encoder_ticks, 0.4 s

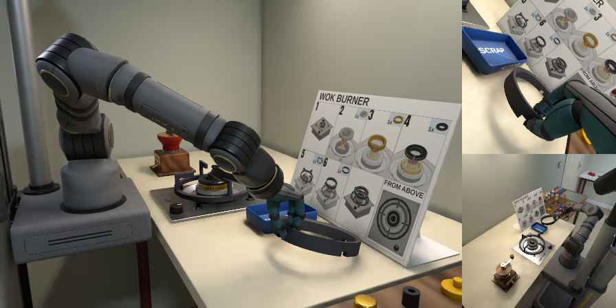R joints 103 49 55 93 4 42 -78, 375 -361 921, 9 2 -100, 98 20 9, 2, tips 13 32 104, 18 46 105, 7 47 106. Torso joints 542. Base. Camera 31 -932 1222, 37 90 -23, 92 -38 -1
3221,2603,2671,3103,2095,2523,1156,2,13,32,104,18,46,105,7,47,106,542,0,0,2048

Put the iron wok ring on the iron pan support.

3059,2500,2577,2993,2013,2664,1333,0,18,65,84,16,21,91,4,32,97,543,0,0,2048
